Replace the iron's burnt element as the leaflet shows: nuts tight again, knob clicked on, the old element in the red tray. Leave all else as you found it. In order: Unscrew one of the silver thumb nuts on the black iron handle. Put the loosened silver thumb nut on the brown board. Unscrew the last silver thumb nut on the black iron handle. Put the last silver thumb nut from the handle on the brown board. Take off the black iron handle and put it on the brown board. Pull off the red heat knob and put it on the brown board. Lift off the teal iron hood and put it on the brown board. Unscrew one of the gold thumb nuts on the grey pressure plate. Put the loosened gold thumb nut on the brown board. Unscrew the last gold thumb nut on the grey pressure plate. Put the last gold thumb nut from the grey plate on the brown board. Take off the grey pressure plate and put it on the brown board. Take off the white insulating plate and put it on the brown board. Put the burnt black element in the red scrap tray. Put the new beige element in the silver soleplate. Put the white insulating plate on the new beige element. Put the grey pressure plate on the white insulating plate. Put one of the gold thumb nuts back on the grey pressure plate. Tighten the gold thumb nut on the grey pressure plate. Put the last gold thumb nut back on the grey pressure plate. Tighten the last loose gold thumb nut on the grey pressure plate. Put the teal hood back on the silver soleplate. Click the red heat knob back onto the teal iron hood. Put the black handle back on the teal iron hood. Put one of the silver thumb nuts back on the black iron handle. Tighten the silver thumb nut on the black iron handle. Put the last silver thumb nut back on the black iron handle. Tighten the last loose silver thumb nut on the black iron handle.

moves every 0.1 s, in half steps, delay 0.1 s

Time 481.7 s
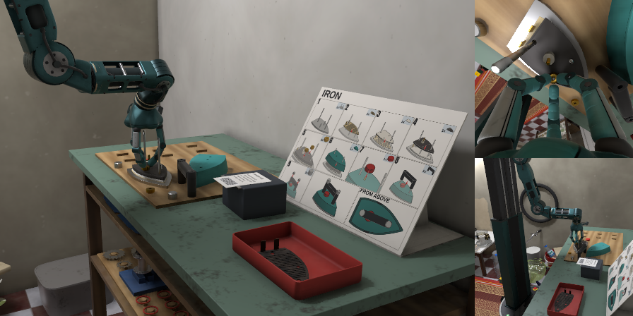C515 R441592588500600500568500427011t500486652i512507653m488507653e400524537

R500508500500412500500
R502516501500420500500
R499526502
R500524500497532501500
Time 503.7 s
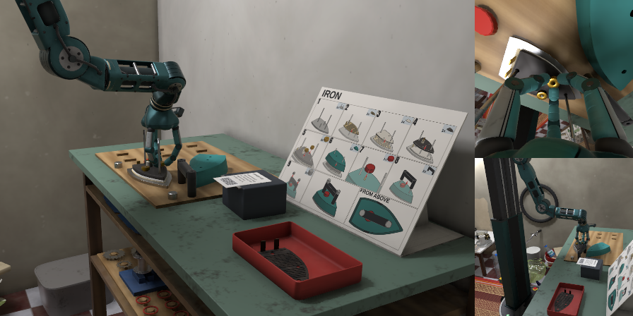C515 R451594594500600500552500415016t500484652i513508652m485508652e407522542

R500508500500536500500m519487488
R500506500500570500500m519486488
R500506500500590500500m519486488
R500506500501594498500m519486488
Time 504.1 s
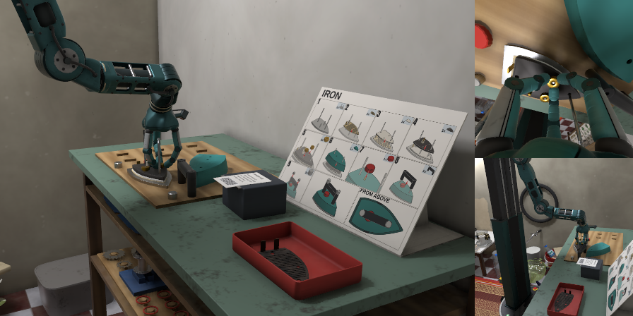C515 R451595594500600500530500404016t500484652i513508652m485508652e404523539

R500506500501594498500m519486488
R500506500501588498500m519486488
R500506500500556500500m519486488
R502506501500522500500m519486488
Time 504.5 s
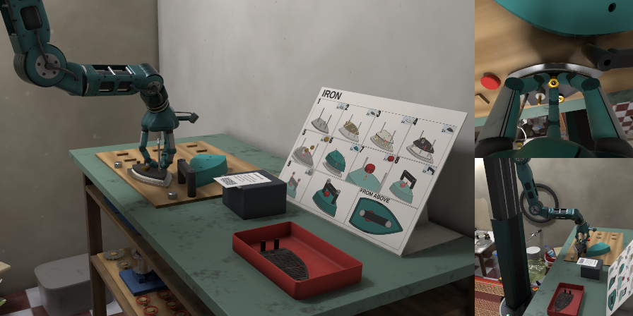C515 R451595593500600500465500406016t500484652i513508652m485508652e395525535

Rm519486488
Rm519486487
Rt499515492m519486487
Rt500511494i486492492m514489491
Rt500504499i495497498m505496498
Rt500499500i501500500m499500500
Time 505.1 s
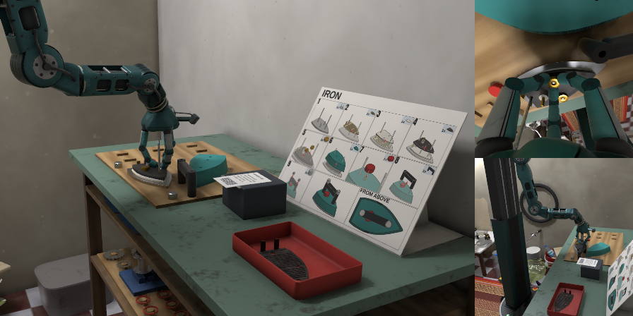C515 R451595593500600500456500410017t500483652i514508652m484509653e395525535

Rt500499500
Rt500498500i501501500m499501500
hold
Ri501501500
Rm500500499
R498506499500494500500
R498502499500462500500
R498496499500424500500
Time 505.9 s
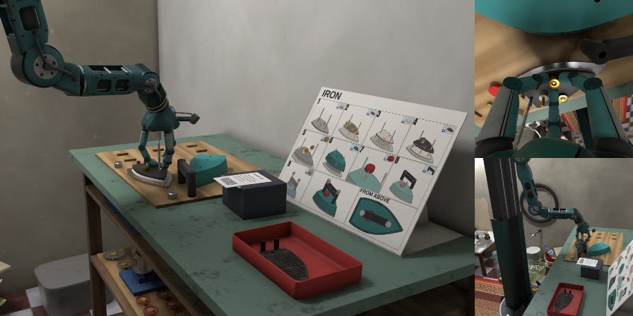C515 R451595594500600500457500410022t500481652i516509652m482510652e395525535

R499492502500402500500
R500492500500394500500
R502496501499392502500t500499500i501501500
R502502501499394502500
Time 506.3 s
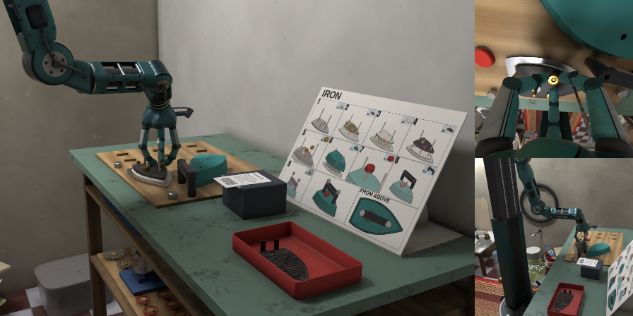C515 R451592593501600500528500404022t500481652i516509652m482510652e404523539

R502504501501426503500
R499504502501466503500
R498506499
hold
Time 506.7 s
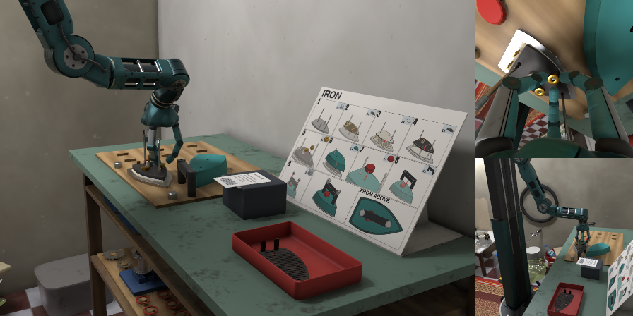C515 R451592594500600501565500424024t500480652i517510652m482510652e409521543

Rt500502500i498499500
R500506500500500500500t500505500i496497500m503498501
R502508501500496500500
R500516500498490499500t500504500i496498500m504498500
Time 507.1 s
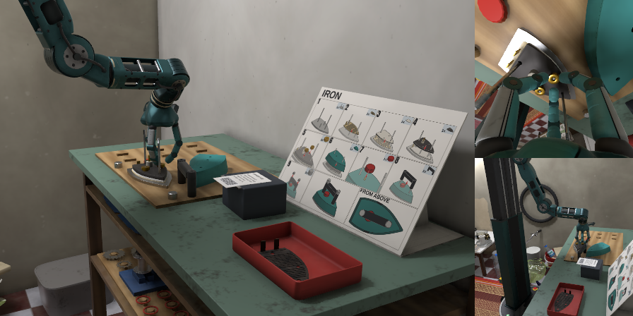C515 R451592594500600500566500425021t500482652i516509653m483510652e409521543

R500524500498488499500t500502499i497498498m503498498
R500522500500528500500t500510495i487492493m513492493
R499516497500582500500t500505498i493496497m507496497
R499516497500618500500i495497498m507496497
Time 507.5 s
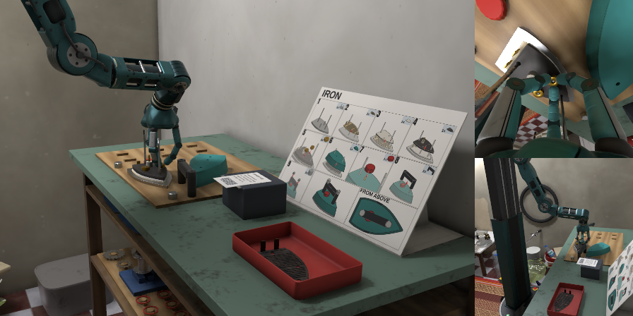C515 R451593594500600500564500424012t500486651i512507651m486508652e410520544

R496518498500626500500i496498498
R496518500500616500500t500502499i495497497m507496496
R497518501500604500500t500503499i494496497m508495496
R497516501500590500500t500504498i493496496m509495496
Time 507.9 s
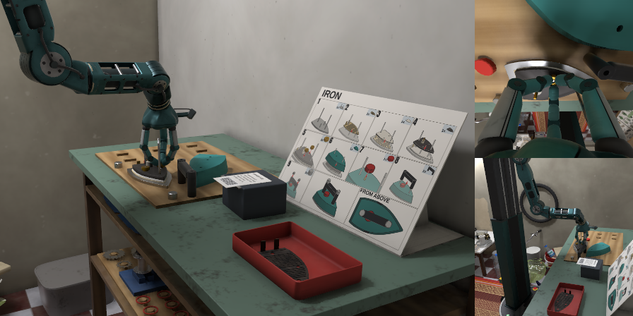C515 R451593593500600500487500401008t500489650i510506651m487507651e398525536

R497504501500564500500t500505498i491495495m510494495
R499496502i490494495m511494495
R499496502500478500500t500507497i489494494m511493494
R499496502503434499500t500508496i488493493m512493493
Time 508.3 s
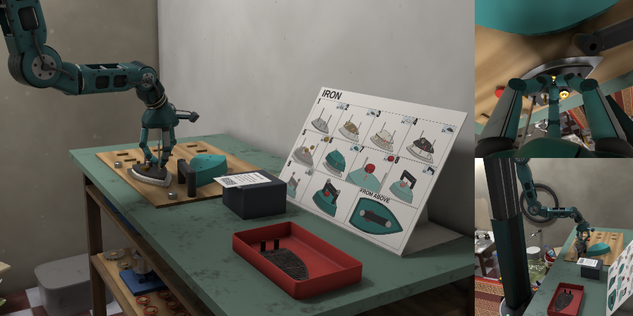C515 R451593593500600499445499416008t500489651i510506651m488507651e393526534

R499498502503406499500i487492492m513492492
R499500502502388501500t500509495i486492491m514492491
R502500501500378500500t500510494i485491489m515492490
R502500501500376500500t500508495i487492491m513493492
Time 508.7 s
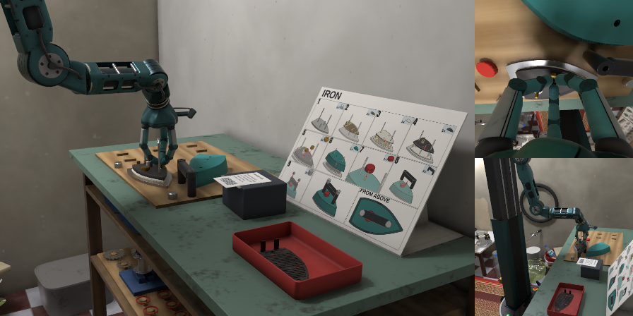C515 R451592593500600499502499400007t500489651i510506652m489506651e399525537

R499506502502394501500t500507496i488493492m511494493
R497518501501430503500t500492505i504503503m496503504
R498526499499488502500i505503503m495503504
R499520497497556501500
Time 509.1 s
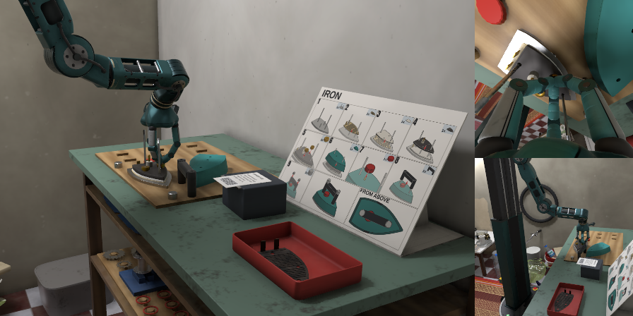C515 R451593594500600501569500428000t500492649i507504650m492505650e410520544

R500522496498606499500t500494503i506503503m495503503
R499522497497626501500t500493504i506504504m494503504
R497522497499622502500t500492504i507504504m493504504
R497522497500610500500t500491504i508505504m492504504
